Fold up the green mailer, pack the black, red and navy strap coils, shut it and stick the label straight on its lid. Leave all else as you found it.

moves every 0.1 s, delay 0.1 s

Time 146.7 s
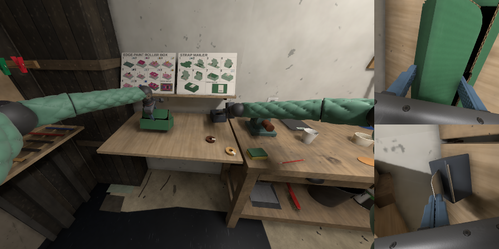C531 R572604466490544589504590456000e658542326 L440607454505591541489541409073e362547328 E492531

hold
L498519496490499502505
hold
hold
L498512497493500501507
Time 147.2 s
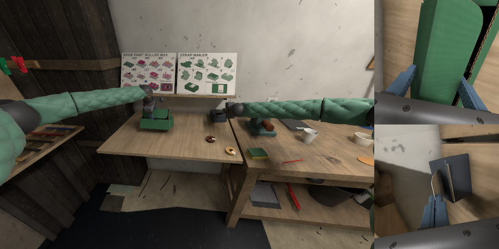C531 R572603466490544589504590456000e658542327 L440607454504592539489539409075e364547330 E492531

L498506496496500500500
L498502495501500500500
L498501492506500499500
L498502488508500499500
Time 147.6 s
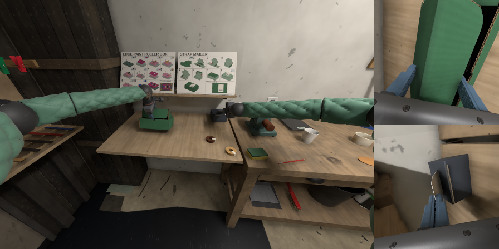C532 R572604466490544589504590456000e658542325 L440607452505591541489541410074e362547327 E492531

L497504487508500499500
L498506487509500499500
L498508489509500499500e491510494
L498508491508500499500e494509496
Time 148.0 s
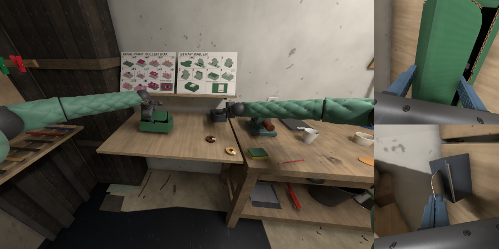C532 R572603465490544589504590456000e659542325 L440609448506584554490554416073e355549322 E492531

L499507492506500499500e496508497
L499505494504500499500
L499503496502500500500
hold
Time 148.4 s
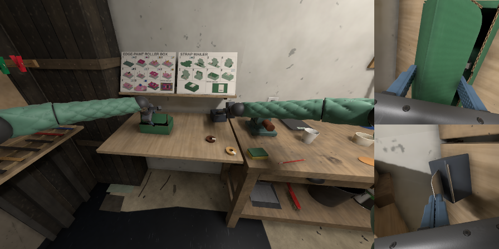C532 R572603465490544589504590456000e659542325 L440611445507578563491563423073e350550318 E492531

hold
hold
L499501500497500500510
L499502500494500500506
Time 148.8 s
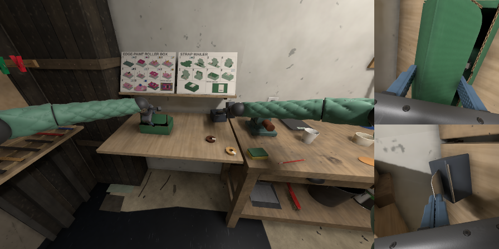C532 R572603465490544589504590456000e659542325 L440612445507577563491564424073e350551318 E492531

L500502500492500501500
L500501500493500501500
L500502500493500501500
L499504500492500501505
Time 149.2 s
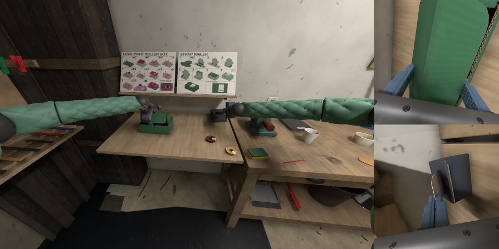C532 R572603465490544589504590456000e659542325 L440612446506582556490557418080e353549320 E492531

L500506500491500501500
L500507501491500501505
L500503501492500501500
L500503501493500501503
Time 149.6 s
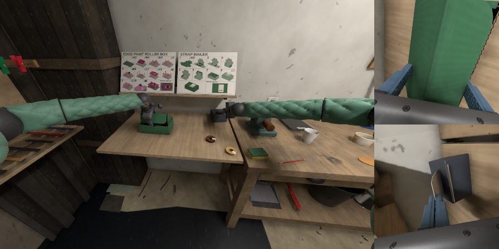C532 R572603465490544589504590456000e659542325 L440613446506587549490549413089e356549322 E492531

L500504501494500501500
L500503501495500500500
L500504502497500500497
L499507503498500500495
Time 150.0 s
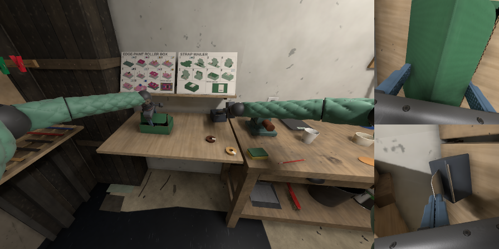C532 R572603465490544589504590456000e659542325 L440614447505591542489542410093e359549325 E492531

L499508503499500500500
L499510502499500501495e511507509
L499510502e512505509
L499512501497500500500
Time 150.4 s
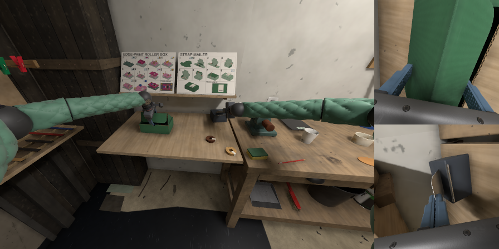C531 R572604465490544589504590456000e659542326 L440615450505589545489545411087e359550326 E492531

L499511500498500500500
L499510499498500501500
hold
hold
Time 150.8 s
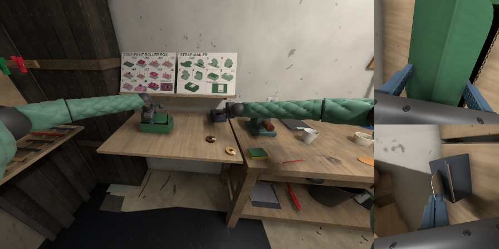C531 R572603466490544589504590456000e658542326 L440615450506587548490549413087e358550325 E492531

hold
L499504498499500500500
L498500496502500500497
L498498494501500500500
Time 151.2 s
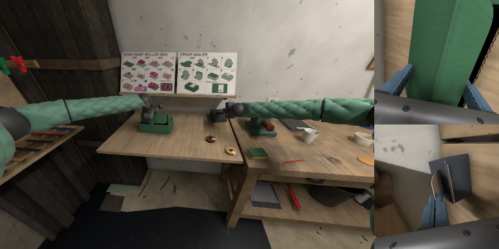C531 R572604466490544589504590456000e658542326 L440615450506586550490551414086e358550324 E492531

L498497490500500500495
L498497485500500500500
L497499480501500500495
L496498477502500500500e491502493
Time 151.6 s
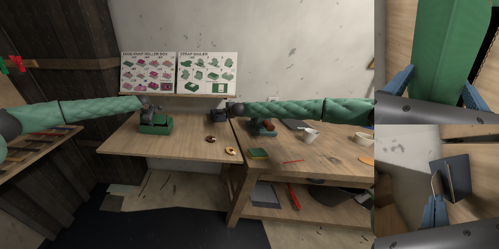C532 R572603465490544589504590456000e659542325 L440614445506585553490553416078e354550321 E492531

L496500474502500500495e490503492
L497500475503500499500e489502490
L497501476504500499495
L497500479504500499500
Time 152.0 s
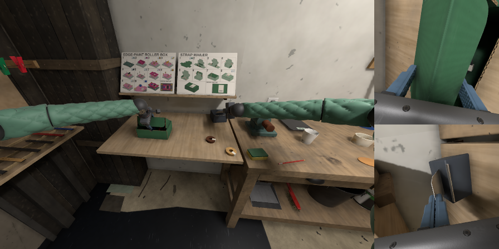C532 R572603465490544589504590456000e659542325 L438614434507581559491559420070e346549314 E492531

L497501484503500500496
L498500489502500500500
L499501493501500500500
hold
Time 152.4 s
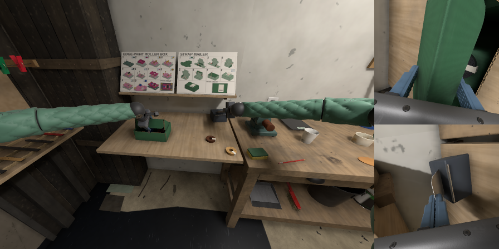C532 R572603465490544589504590456000e659542325 L438614430507578562491562422067e343550311 E492531

L499500498500500500500
hold
hold
L499502500503500499495
L500504502505500499500
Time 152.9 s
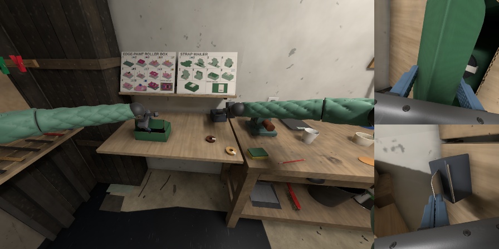C532 R572603465490544589504590456000e659542325 L438614430507577563491564423066e341551310 E492531

L499506501
L499506500498500500500
hold
L499505500
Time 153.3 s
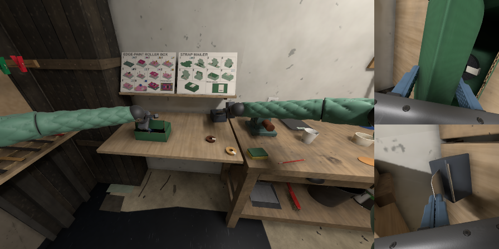C531 R572603466490544589504590456000e659542326 L438615431508574567491568427064e341553310 E492531

hold
L499499499500500500500
hold
L499499499499500500503
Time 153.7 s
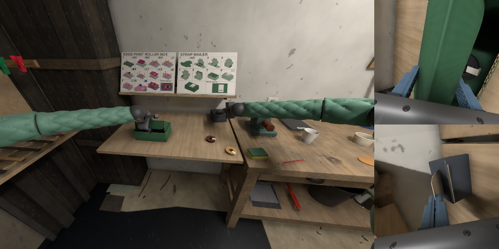C531 R572603466490544589504590456000e659542326 L438615431508573568492568427063e341553309 E492531

hold
hold
L500501499498500500497
L500503500496500500500
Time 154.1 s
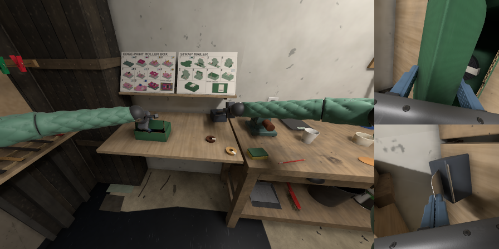C532 R572603465490544589504590456000e659542325 L438615431508573567492568427066e341553309 E492531

L499503499492500501500
L499505496489500501490
L499505495487500501497
L499507494486500502506
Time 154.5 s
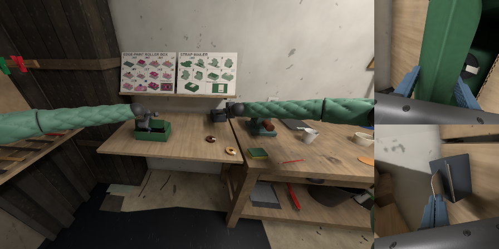C531 R572603466490544589504590457000e659542326 L438614431507578562491563423058e342551311 E492531

L499503496486500502500
L499502495487500501500
L499501495487500501500
L499500495487500502500
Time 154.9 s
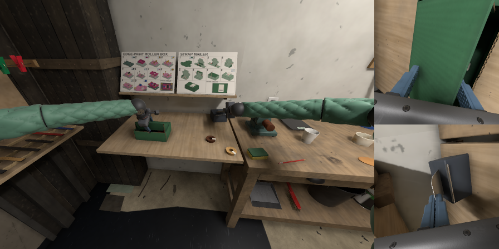C532 R572603465490544589504590456000e659542325 L438616429506587549490549413065e345549313 E492531

L499500496488500502500e517495515
L499500495488500501497
L499500496488500501496
L499501496488500501508
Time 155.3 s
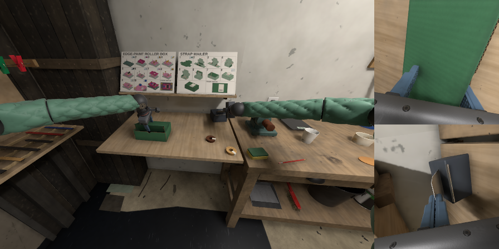C532 R572603465490544589504590456000e659542325 L438615428504594534489534407066e349545317 E492531

L499503496
L499505496494500501500
hold
hold
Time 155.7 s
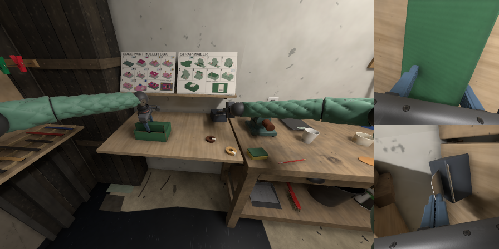C531 R572603465490544589504590456000e659542325 L437614427503596527489527404067e351545318 E492531

L499505497
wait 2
L499504496491500501509
L499503495486500502510
L499503493483500502500
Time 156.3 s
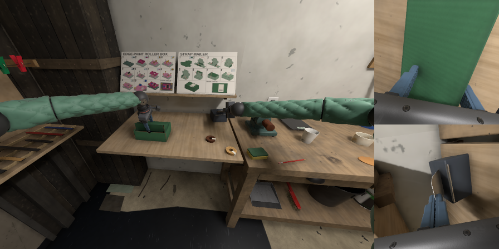C531 R572603465490544589504590456000e659542325 L437614427503597525489525404067e352545319 E492531

L500499494485500501507
L499499492487500501500
L498498491489500502500
L498499493492500501500
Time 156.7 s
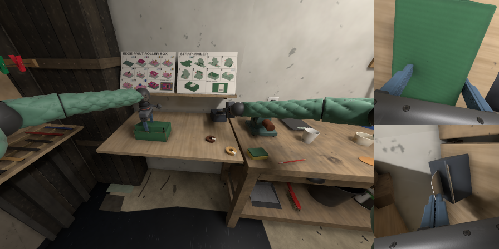C532 R572603465490544589504590456000e659542325 L437614425501600506489506401085e357544323 E492531

L498501495495500500507
L498503496495500501500
L499503495494500501500e513503510
hold
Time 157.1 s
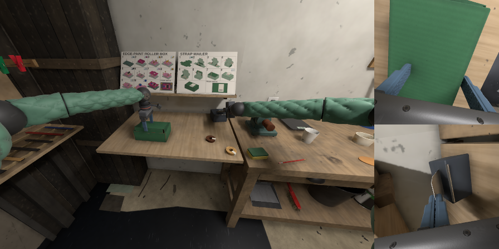C532 R572603465490544589504590456000e659542325 L437614423500600498488498401092e359545324 E492531

L499501497
hold
hold
L498493492504500500495
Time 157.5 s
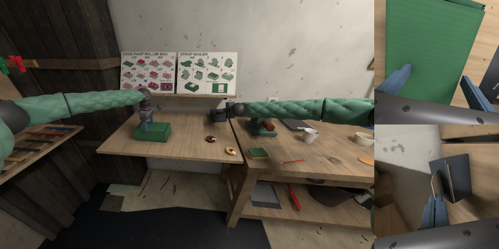C532 R572604465490544589504590456000e659542325 L437615422500600495488495401092e360545325 E492531

L498487486509500499500
L497492480512500498500
L496503478512500498495
L497512484508500499500
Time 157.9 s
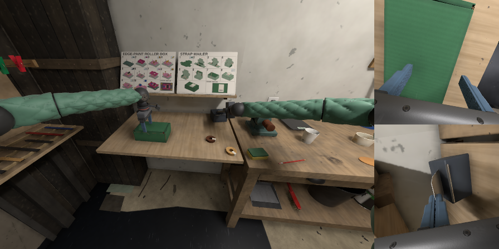C532 R572603465490544589504590456000e659542324 L437613417501600506488506401087e352543319 E492531

L499514492503500500495e499508500
L500512497e505505505
L500507499500500500495e505505505
L499502499e504507505
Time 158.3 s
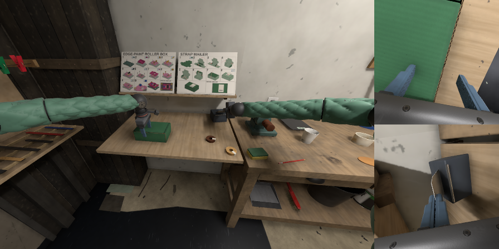C532 R572603465490544589504590456000e659542325 L436618414501599513488513402072e348545315 E492531

Le504507505
hold
hold
L499499499500499500497
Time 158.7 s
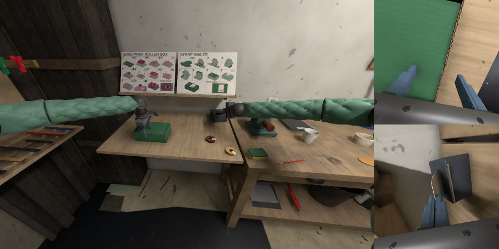C532 R572604465490544589504590456000e659542325 L436619414501599513488514402072e348546315 E492531

hold
hold
R496488479501501500500 L498481500499500500500
R491479461502502500500 L494464503499500500495e506489504
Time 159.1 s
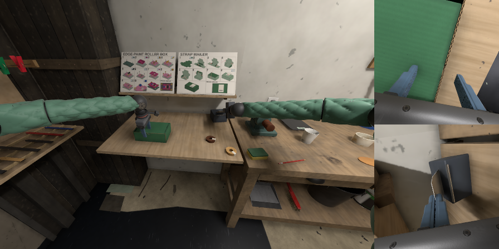C532 R572603464491544589504590456000e661542323 L436619414501599513489513401069e348545315 E492531

R480479459502502500500 L485464512498500500500e508488505
R466486468502502500500e488495512 L474477523497500500495
R453494479501502500500 L467486531496500500500
R446498485501503499500 L465488534495500500495
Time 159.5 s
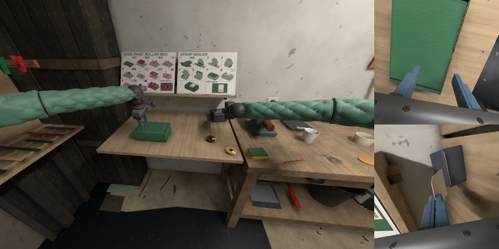C531 R564596451493541591503591459000e661540322 L430606420501599510489510401059e348540316 E492531

R444501486502503499500e466500535 L466488533495500501500
R446499485502502500500e462498535 L467486531496500501495
R446497483502502500500e459498535 L468483529496500501500
R446497483502502500500e456500535 L469485526497500501495
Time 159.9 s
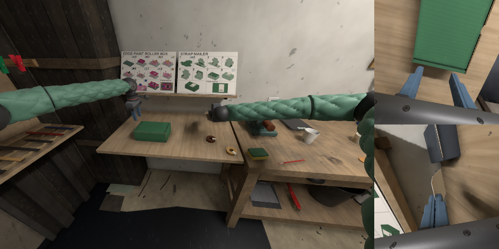C532 R539597443497539592502592461000e646538336 L414601435501600502489502401049e357540321 E492531

R444498484502502500500e453502535 L480490517
R445499485502503500500e451502534 L492496506500500501495
R444499485502503500500e448503533
R445499485502502500500e448503530 L500499498500500500495
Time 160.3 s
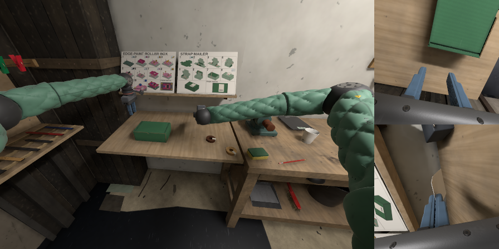C532 R519597438500537593500593463000e633538346 L407598442500600499489499401039e359539323 E492531

R445499484502502500500e444506529 L500499498
R445499485502502500500e444505526 L500498499500500500495
R445499485502502500500e442506524 L501498499
R446499485502503500500e443507521 L501498498500500500495
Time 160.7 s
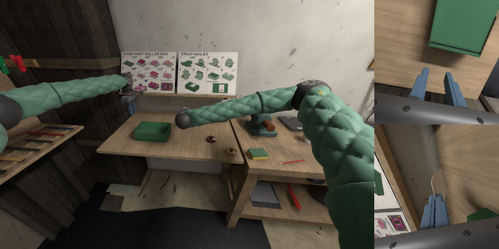C532 R495597432503534594499594466000e612538357 L407598442500600499489499401029e360539323 E492531

R446499484502503500500e440508519
R446500484502502500500e440510516 L501499499501500500495
R447498485502502500500e439507513 L501498499
R448499485502502500500e434492508 L501498498500500500495
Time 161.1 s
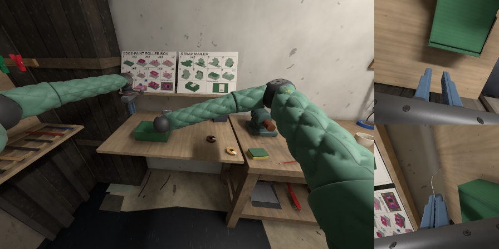C532 R469597425507532595498595468000e582539366 L408598442500600499489500401019e360539323 E492531

R446499485502502500500e427479503
R451498486502502500500e434482499 L501499499500500501495
R469497490e457494499 L502497499
R492499496500501501500e484503500 L503498499500500500497
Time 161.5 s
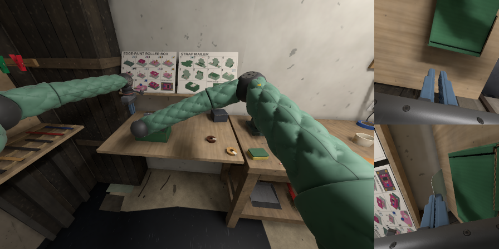C532 R449598420510529595497596471000e561531366 L408599441500600499489499401009e360539323 E492531

hold
L503498499500500500497
hold
hold
